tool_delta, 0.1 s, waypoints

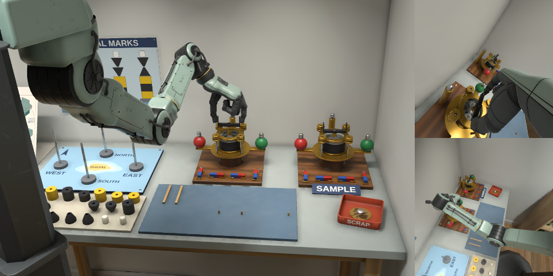R 34 694 1482, 0 100 0, 99 0 -15, 50, tips 19 9 149, 19 101 150, 8 55 76, -13 52 68. Base. Camera 878, -3 46 89, 100 6 0

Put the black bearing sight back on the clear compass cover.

R500501509500500500484t500511500i501489500m500500500r500500500 B500500500
